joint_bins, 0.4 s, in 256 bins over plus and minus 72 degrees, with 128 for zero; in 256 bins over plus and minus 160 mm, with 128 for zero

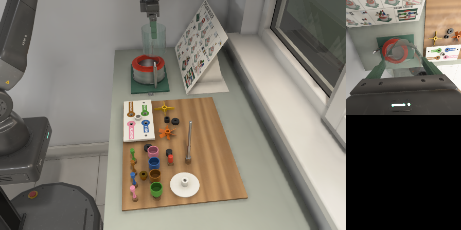R joints -38 46 46 0 87 38, 602 338 265, 1 0 -100, 0 -100 0, 99. Torso joints 458. Base. Camera 541 -761 773, 10 74 -66, 99 -12 0

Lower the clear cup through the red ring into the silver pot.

120 132 133 128 120 136 217 128 128 128 128
